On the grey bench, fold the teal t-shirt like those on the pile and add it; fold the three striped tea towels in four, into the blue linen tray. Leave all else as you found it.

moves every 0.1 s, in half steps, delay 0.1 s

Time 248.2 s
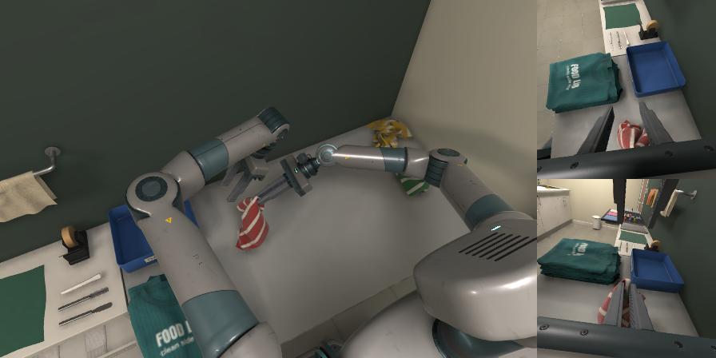C553 R480724395417545468462496592011e619687395 L459698385448584483463496593051e438634334

R509488500503502488500 L485462484507500486500e468438465
R514482502505502480500 L479452479512502475500e447426442
R518476504506502472500 L475444473516502466504e434418423
R522474506506502468500 L474448470519502460500e425430410
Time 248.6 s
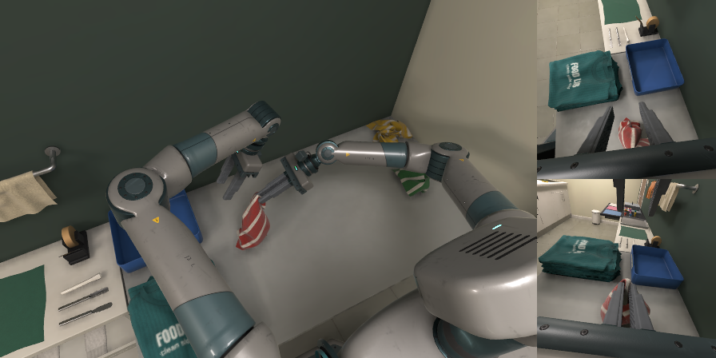C553 R482722396420551470463497593011e619682397 L457692383455588487463495593051e433625329

R523472508507506466500 L479460470519500460500e425460410
R526470510502514468500 L485478471518498462500
R530466512497522468500 L489492471519496465500
R534462512492528470500 L494498471518496466500
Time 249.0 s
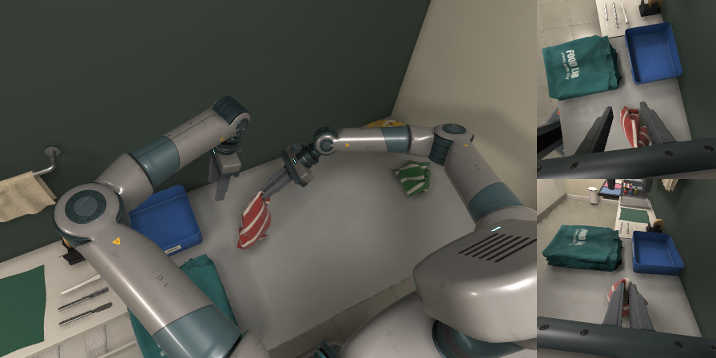C553 R485718397429566475467501594011e618669402 L453686379475597497462493592055e421616314

R537460511492532470500 L495502469517494468500
R539458507492532470500 L497502468517494468500
R541458506492532470500 L499504464517494468500
R542456504492532470500 L499504464517494468500
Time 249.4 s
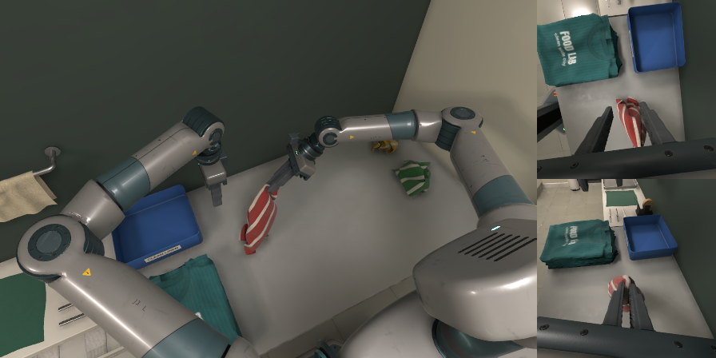C553 R491712399437576483485509598011e618656404 L453686374493600506458492590055e411620301

R545456503490532469500 L502502463517494468500
R545456503490532469500 L504502464517494468500
R545456503490532469500 L505502465517494468500
R543456502492532470500 L507504466517494468500
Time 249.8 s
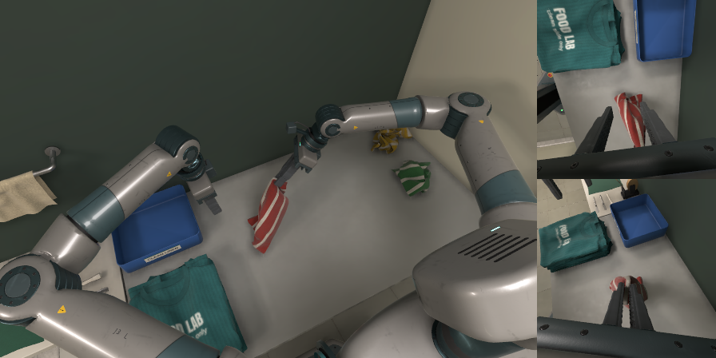C553 R498705400448585489504515599011e618645405 L453687369510598516453491588055e403627287

R544456501492532470500 L509504467517494468500
R542456500493532468500 L512504470517494468500
R539458501492532470500 L513502473517494468500
R535460501492532470500e467440496 L516502475517494468500
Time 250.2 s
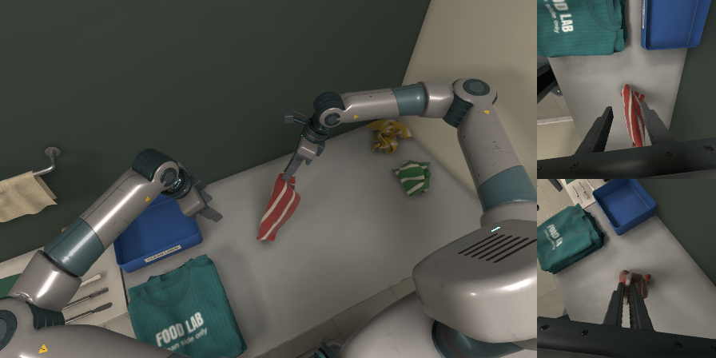C553 R504699401462592493525517595011e616635405 L454688364526593526449491585055e397633273

R530462501491534472500 L517502477517494468500
R527462499493536477500 L520504481518494471500
R524462500494540484500 L519506482519492474500
R522464501496542489500 L520506485520492476500
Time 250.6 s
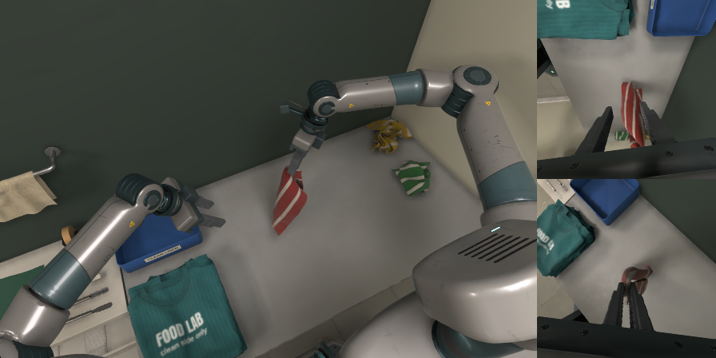C553 R509693401475597495545516588010e612626404 L456689361540584535444492583055e394639261

R522464501495542491500 L522508486520490476500
R522464501495544491500 L526508488520490476500
R520464500495544491500 L526510488519490474500
R519466502497544492500 L527512490519492474500
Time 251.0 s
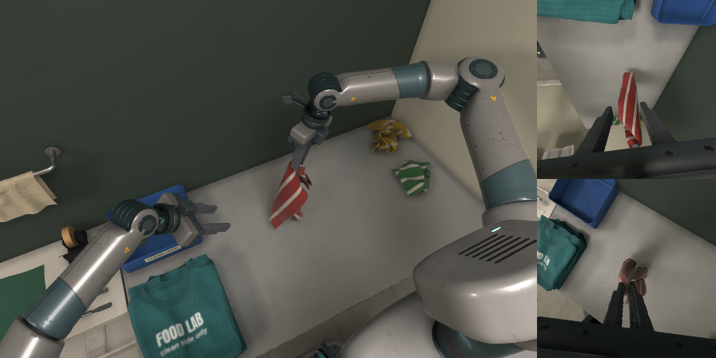C553 R512687401479598498566516574010e611620403 L459690359549574546439491579055e393644250

R517466501497542492500 L527514490519492474500
R518466500497542492500 L528516491520492476500
R518466500495544491500 L530518492520490476500e503522460
R518468500495544491500 L534518494520490476500e504518469
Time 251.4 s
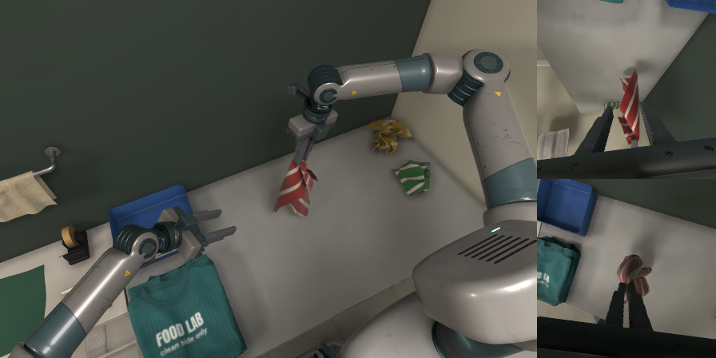C553 R514682402483599501582513556008e611615402 L463693357556561556434492575055e394648241

R518468500496544489500e487464490 L535520496520490476500
R516470499496544489500e485464489 L537522497520492476500
R516470499498544490500 L537522497520492476500
R513472500497544492500 L538524498520492476500
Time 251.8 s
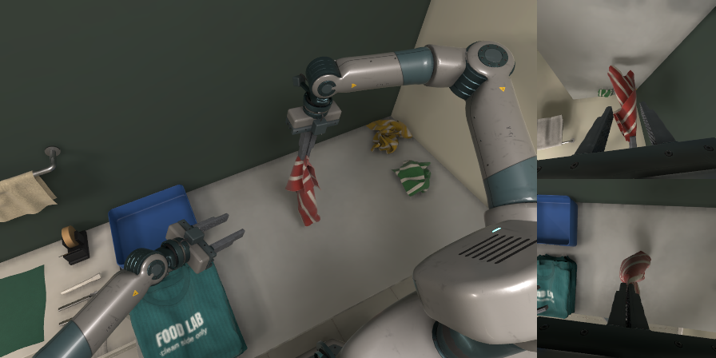C553 R516677402489599502594510533003e609609400 L468697357560547565429493570055e394651236

R513472500497542492500 L540522499520490476500
R513472500497542492500 L541524502518490475500
R512474497497540492500 L541524502517490477500
R510476498497538492500 L539524503516492479500
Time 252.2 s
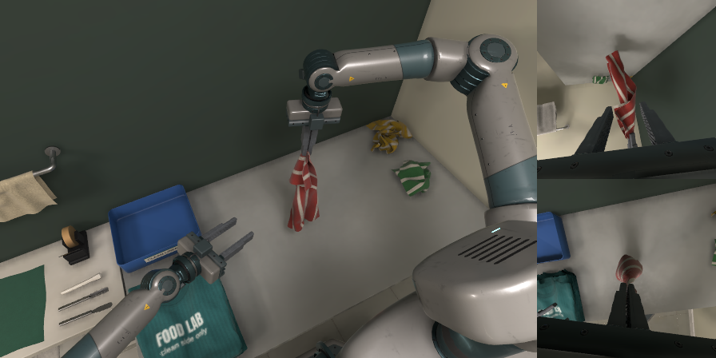C553 R518673402494600502599506510003e608605399 L474701357562531572425496566055e395658234

R508478497497536492500 L539522503516492481500
R507480499496532494500 L534520503515492483500e533604487
R507482499498528495500 L531518504514494484500e535598487
R507486499497522496500 L525514503510494487500e533584487
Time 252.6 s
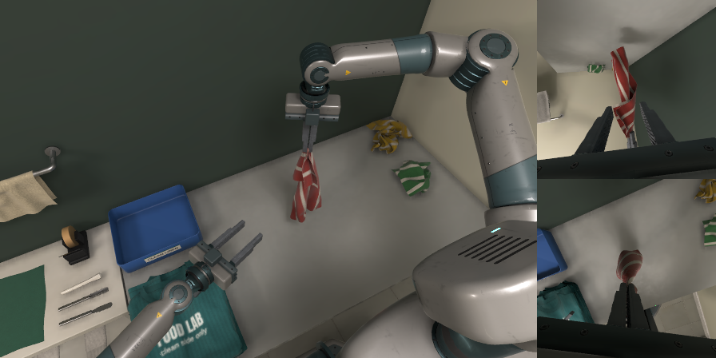C553 R519670402499600501600501490003e605601397 L479705358561518577422499563055e399673232

R505492498499514497500 Le523556493
R504496497
hold
hold
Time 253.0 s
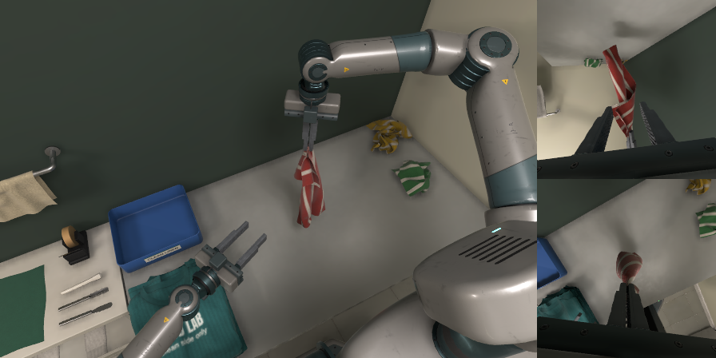C553 R519669402500600500598500482003e604600396 L482706358560513579421500561055e403683230

hold
hold
hold
R504498500
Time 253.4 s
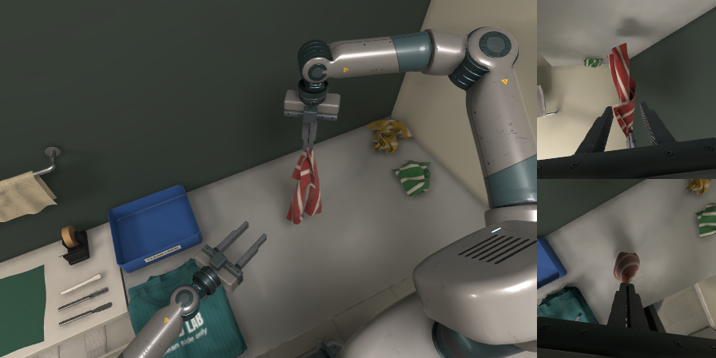C553 R519669402500600500598500482003e604600396 L482706358560513579421500561055e403684230

R506498501 L504500500
hold
hold
L504498500
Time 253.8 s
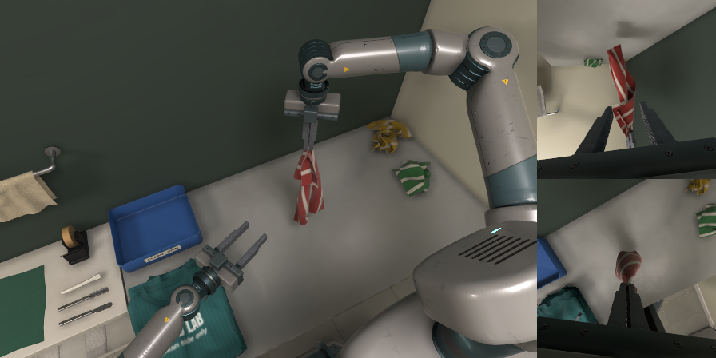C553 R519669402500600500598500482003e605600396 L482706358560513579421500561055e403684230

hold
hold
hold
hold
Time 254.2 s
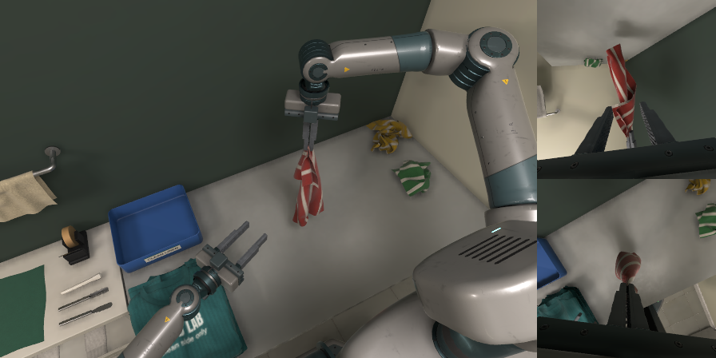C553 R520669402500600500598500482003e605600396 L482706358560513579421500561055e403684231

hold
hold
hold
hold
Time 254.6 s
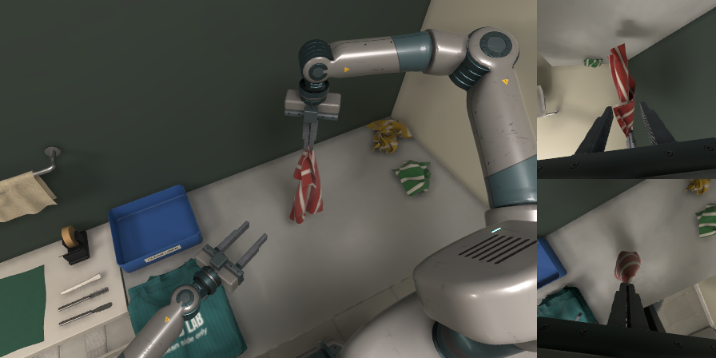C553 R520669402500600500598500482003e605600396 L482706358560513579421500561055e403684231

hold
hold
hold
hold
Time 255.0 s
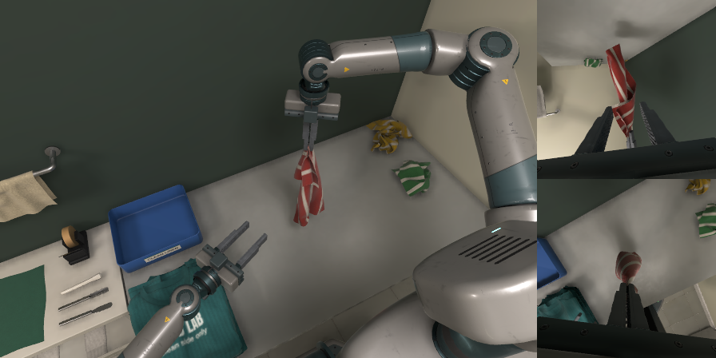C553 R519669402500600500598500482003e605600396 L482706358560513579421500561055e403684231

hold
hold
hold
hold
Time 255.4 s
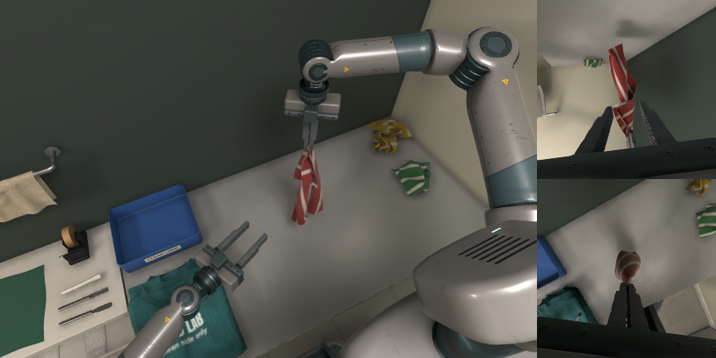C553 R519669402500600500598500482003e605600396 L482706358560513579421500561055e403684231

hold
hold
hold
hold
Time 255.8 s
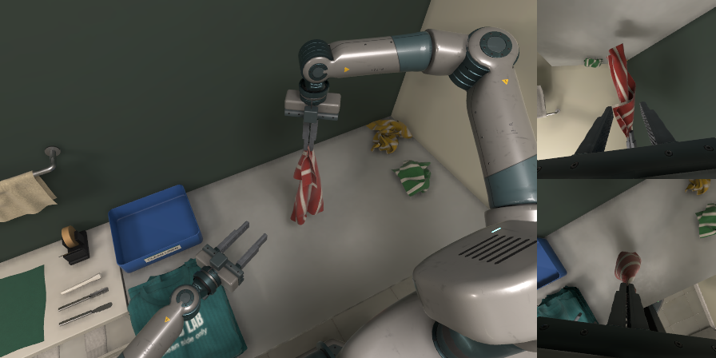C553 R519669402500600500598500482003e605600396 L482706358560513579421500561055e403684231

hold
hold
hold
hold
